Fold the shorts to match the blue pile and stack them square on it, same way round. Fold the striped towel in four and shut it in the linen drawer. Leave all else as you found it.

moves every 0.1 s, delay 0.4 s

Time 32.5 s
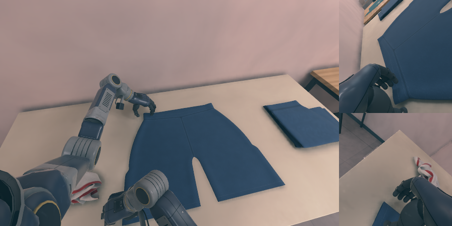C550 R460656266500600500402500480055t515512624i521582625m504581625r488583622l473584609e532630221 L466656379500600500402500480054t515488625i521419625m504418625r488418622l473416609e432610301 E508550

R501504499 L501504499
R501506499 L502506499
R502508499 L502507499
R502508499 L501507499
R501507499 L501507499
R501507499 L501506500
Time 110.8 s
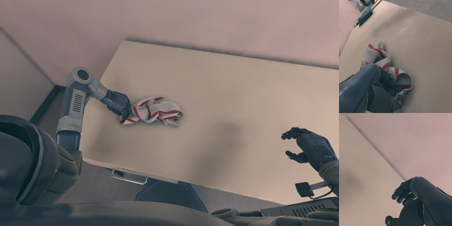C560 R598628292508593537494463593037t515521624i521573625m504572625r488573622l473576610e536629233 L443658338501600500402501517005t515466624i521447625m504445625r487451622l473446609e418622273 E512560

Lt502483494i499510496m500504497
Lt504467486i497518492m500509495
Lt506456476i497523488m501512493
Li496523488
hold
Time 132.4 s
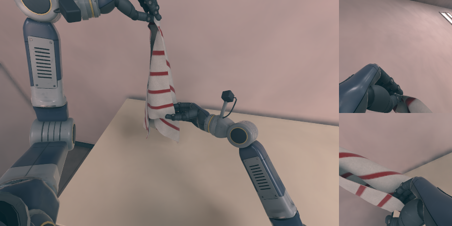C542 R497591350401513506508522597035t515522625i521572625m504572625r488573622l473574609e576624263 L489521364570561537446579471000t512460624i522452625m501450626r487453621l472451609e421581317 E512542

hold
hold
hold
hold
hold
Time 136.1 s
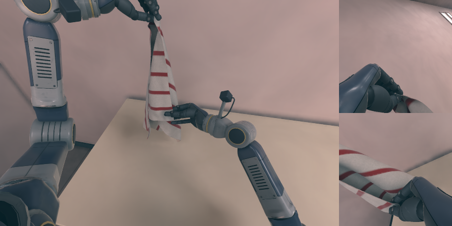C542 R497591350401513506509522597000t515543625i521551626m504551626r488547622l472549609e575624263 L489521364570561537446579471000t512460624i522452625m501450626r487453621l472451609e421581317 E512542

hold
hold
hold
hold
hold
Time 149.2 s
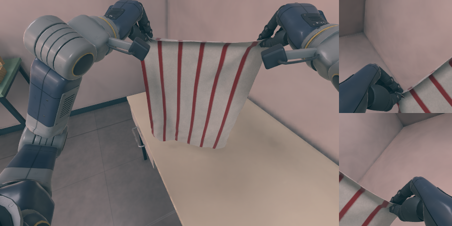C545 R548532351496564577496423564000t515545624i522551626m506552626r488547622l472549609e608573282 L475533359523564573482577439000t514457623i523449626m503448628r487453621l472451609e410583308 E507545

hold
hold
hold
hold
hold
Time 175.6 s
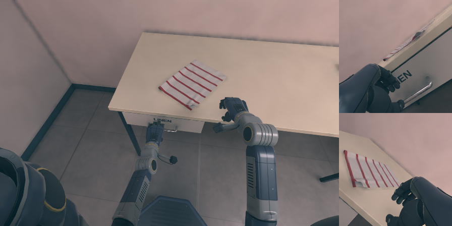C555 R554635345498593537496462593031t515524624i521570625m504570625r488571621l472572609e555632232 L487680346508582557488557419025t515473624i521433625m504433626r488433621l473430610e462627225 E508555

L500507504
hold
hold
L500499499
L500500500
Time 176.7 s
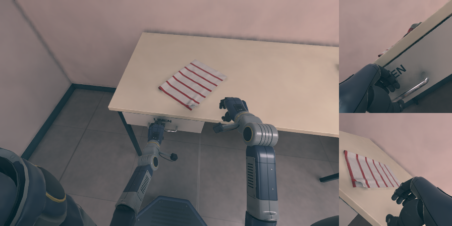C555 R554635345498593537496462593031t515524624i521570625m504570625r488571621l472572609e555632232 L487687351508582557488557419025t515473624i521433625m504433626r488433621l473430610e460629233 E508555

L500504502
hold
L500499499
hold
Lt500496500i500503500m500505500r500504500l500504500
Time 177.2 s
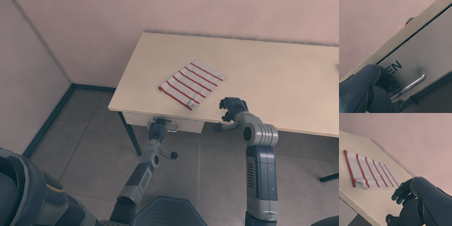C555 R554635345498593537496463593031t515524624i521570625m504570625r488571621l472572609e555632232 L488692354508582557488557419024t515473624i521433625m504433626r488433621l473430610e459631238 E508555

Lt500495500i500504500l500505500
Lt500495500i500504500m500506500r500505500l500506500
Lt500496500i500505500m500506500r500505500l500506500
Lt500496500i500504500m500506500r500505500l500506500
Lt500496500i500505500m500506499r500505500l500506500
Lt500496500i500505500m500506499r500505500l500506500
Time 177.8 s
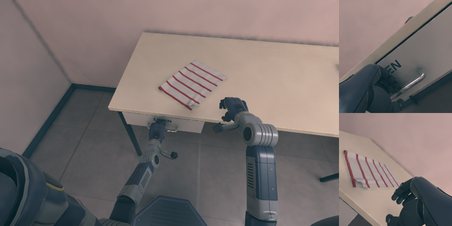C555 R554635345498593537496463593031t515524624i521570625m504570625r488571621l472572609e555632232 L488692354508582557488557419017t515469624i521436625m504438626r488436621l472434610e459631238 E508555

Lt500496500i500505500m500501500r500505500l500506500
Lt500501500i500505500r500499500
Lt501493498i500504499m500503499r500502499l500504499
Lt503477490i499511495m500508496r500504498l501503499
Lt505464481i499518491m501512494r500506498l501503499
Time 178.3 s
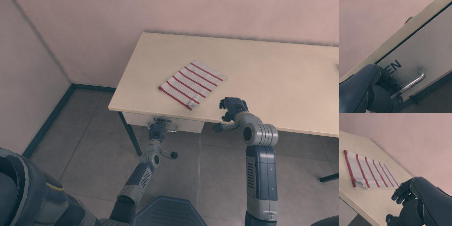C555 R554635345498593537496463593031t515524624i521570625m504570625r488571621l472572609e555632232 L488692354508582557488557419005t515464625i521443626m504445626r488443622l472444610e459631238 E508555

Lt505461478i499520489m501512493r501506497
Li497519490m501511494r501506497l501503499
Lt504463479
Lt505464480l501504499
hold
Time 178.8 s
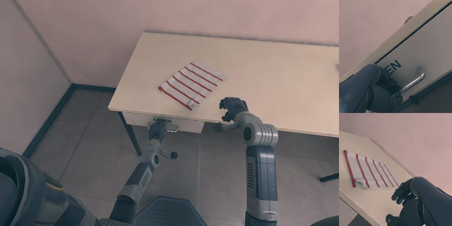C555 R554635344498593537496463593031t515524624i521570625m504570625r488571621l472572609e555632232 L488692354508582557488557419000t516461623i525447625m505447625r487444622l473446610e459631238 E508555

hold
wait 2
L499497495
L499497492
L499497490
L498497488t505465479i501521490r501505498
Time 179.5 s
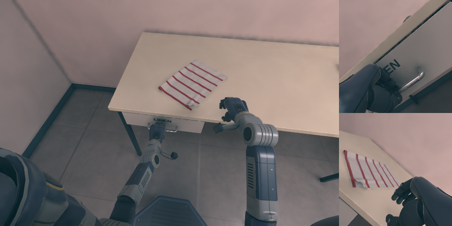C555 R554635344498593537496463593031t515524624i521570625m504570625r488571621l472572609e555632232 L488693354507582557487557419000t515460623i519446624m506448625r488444621l472446610e459631238 E508555

L498497487
L498497485
L498497481
L497497477
L496497476
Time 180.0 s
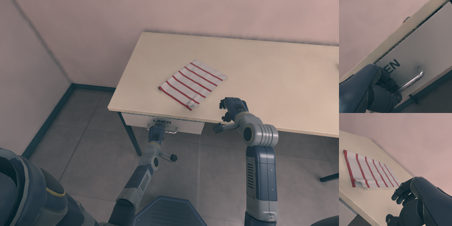C556 R554635344498593537496463593031t515524624i521570625m504570625r488571621l472572609e554632231 L487693350507582557486557419000t516459623i519445625m506446625r488442622l472445610e458630234 E508555

L496497476
L496497476
L496497475
L496497475
L495497476
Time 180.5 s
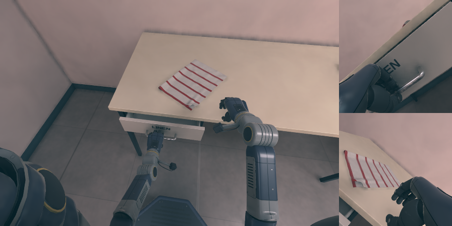C555 R554635344498593537496463593031t515524624i521570625m504570625r488571621l472572609e555632232 L486693340507582557487557419000t516460623i519446625m506447625r488443622l472445610e459627225 E508555

L495498476
L496498476
L496497476
L495498476
L495498475t505463479i500519491m499509495l501504499
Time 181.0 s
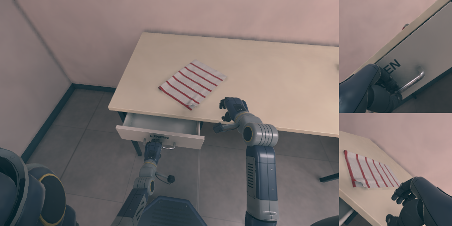C555 R554635344498593537496463593031t515524624i521570625m504570625r488571621l472572609e555632232 L484693327507582557487557419000t516460623i519446625m506448625r488443622l472445610e458623215 E508555

L495498475
L495498476
L496498477
L497498482
L497498487
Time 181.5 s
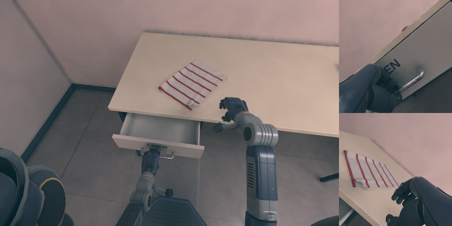C555 R554635344498593537496463593031t515524624i521570625m504570625r488571621l472572609e555632232 L482693315507582557487557419000t516460623i521446625m504448625r488443622l472445610e456618207 E508555

L498498490
L498498491
hold
hold
hold
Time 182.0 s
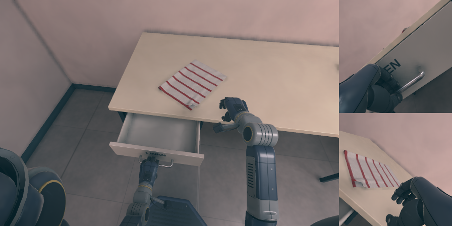C555 R554635345498593537496463593031t515524624i521570625m504570625r488571621l472572609e555632232 L481693306507582557487557419000t516460623i522446625m504448625r488443622l473445610e455614202 E508555

L499498495t504466481i498518491r500504498l500504499
L498498491t503470484i498516493m501507496r500503499
L497498488t503473487i499514494m501506497l500503499
L497498487t503475488i500513495
L497498486t502477489i499512495m500505497r500503499
L497498485t501478490
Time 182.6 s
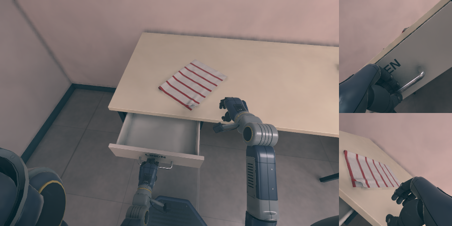C555 R554635345498593537496463593031t515524624i521570625m504570625r488571621l472572609e555632232 L480693304507582557487557419000t516460623i521446625m504448625r488443621l472445610e454613200 E508555

L497498485l499502499
L497498485t501479491i499511495
L497498487m500504497l499502500
L498498490i499510496m500504498l499501500
Lt501480491
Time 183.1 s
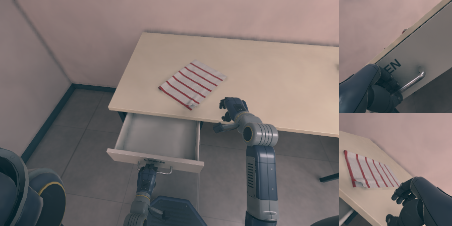C555 R554635345498593537496463593031t515524624i521570625m504570625r488571621l472572609e555632232 L479692297508582557487557419000t517460623i521446625m505447625r488443622l473445610e453610197 E508555

L499498497l499502500
hold
hold
L498498495
L498498490
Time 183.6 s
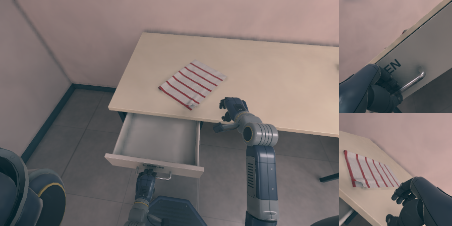C555 R554635345498593537496463593031t515524624i521570625m504570625r488571621l472572609e555632232 L479692293508582557488557419000t516461623i521446625m505447625r488443622l472445610e453608195 E508555

L497498486
L497498485
L497498486
L497498489
L498498493
hold
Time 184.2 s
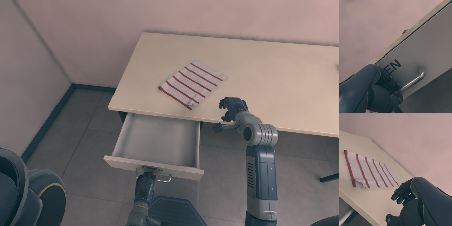C555 R554635345498593537496463593031t515524624i521570625m504570625r488571621l472572609e555632232 L478692289508582557487557419000t516461623i521446625m505447626r488443622l472445610e452606193 E508555

hold
hold
L498498496
L498498493
L498498490
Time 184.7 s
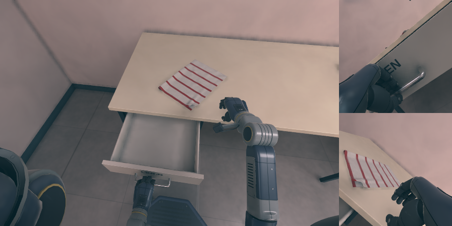C555 R554635345498593537496463593031t515524624i521570625m504570625r488571621l472572609e555632232 L478692285508582557487557419000t516461623i521446625m505447625r488443622l472445610e451605192 E508555

L497498488
L497498487
L497498488
L497498490
L498499491
L498499494
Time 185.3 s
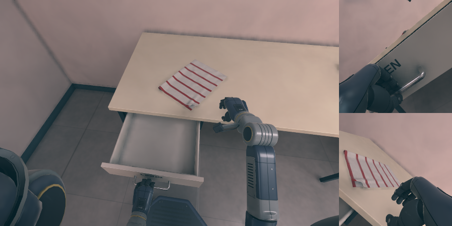C555 R554635345498593537496463593031t515524624i521570625m504570625r488571621l472572609e555632232 L477692281508582557487557419000t516461623i521446625m505447626r488443622l472445610e451603191 E508555

hold
hold
hold
Lt500489496i499505498m500502499r500501500l500501500
Lt500501500i500501500m500500501r500501500l500500501
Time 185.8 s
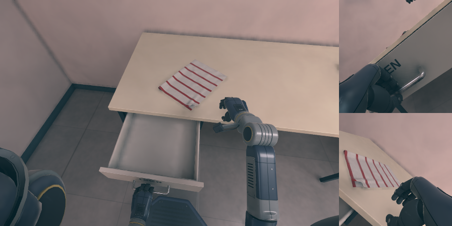C555 R554635345498593537496462593031t515524624i521570625m504570625r488571621l472572609e555632232 L477692278508582557487557419000t516461623i521446625m505447625r488443622l472445610e450602190 E508555

Lt500501500i500498500m500498500r500498500l500499500
L499499499t500502500i500497500m500497500r500497500l501499499
Lt500502499i500496499m500496499r500496500l501500499
Lt499507500i500492500m500490500r500493500l498489499
Lt499513500i500490500m500487499r500491500l499487500
Lt499509501i500492501m500490500l500490500
Ll500494500
Li500498500m499498500
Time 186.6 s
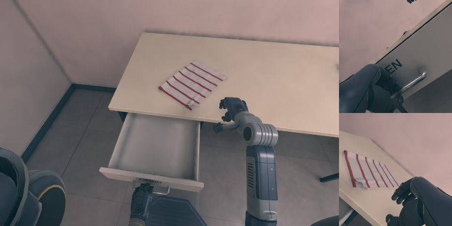C555 R555635345498593538496462593031t515524624i521570625m504570625r488571621l472572609e555632233 L476692278508582557488557419008t516465623i521442625m505443626r487440622l474443610e450602190 E508555

Lm499498500
Lm499497500
hold
Lm500497501
hold
Lm500497501
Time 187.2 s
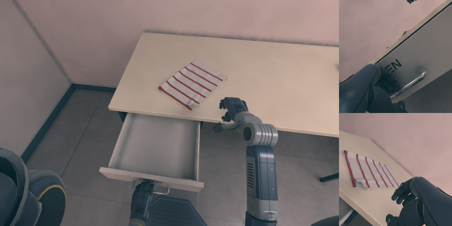C555 R554635345498593538496462593031t515524624i521570625m504570625r488571621l472572609e555632233 L477692277508582557488557419028t515475624i521432625m504432625r487431622l472429610e450602190 E508555

L499497499
L499492496m500496501
L499490493
L499490492m500500501
L499489491m500502500
L499489492
L497487495502503501500
L494484499504507501500
L493482502505510501500
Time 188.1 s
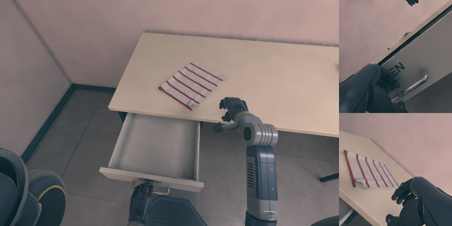C555 R554635345498593538496462593031t515524624i521570625m504570625r488571621l472572609e555632233 L476688275508582557488557419030t515475624i521432625m504429626r487431622l472429610e450597186 E508555

L493482502506511501500
L494482501506511501500
L496482501506511500500
L497482501507511500500
L498481502507511500500
